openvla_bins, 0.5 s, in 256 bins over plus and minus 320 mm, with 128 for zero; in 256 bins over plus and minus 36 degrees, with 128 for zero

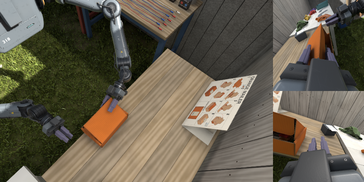R -343 235 866, 79 61 -8, -43 45 -79, 18. L -162 92 943, -47 86 -17, -73 -27 63, 51. Base. Camera 1025, 10 -45 -89

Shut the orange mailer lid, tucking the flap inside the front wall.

127 138 123 105 109 128 57 127 129 131 121 139 120 137 128 128 128
